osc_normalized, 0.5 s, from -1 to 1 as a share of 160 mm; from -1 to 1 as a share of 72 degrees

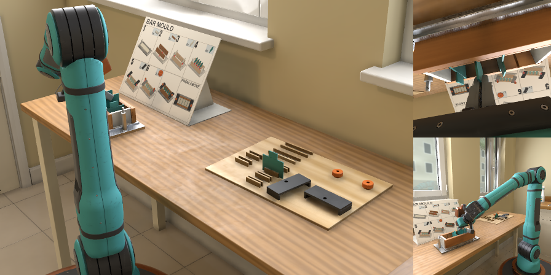R 271 505 875, 74 9 -67, -12 99 0, 2. Camera -245 -1209 1561, 41 80 -43, 88 -47 -3

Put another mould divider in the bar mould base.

[0.001, 0.000, -0.113, 0.000, 0.000, 0.000, 0.99]
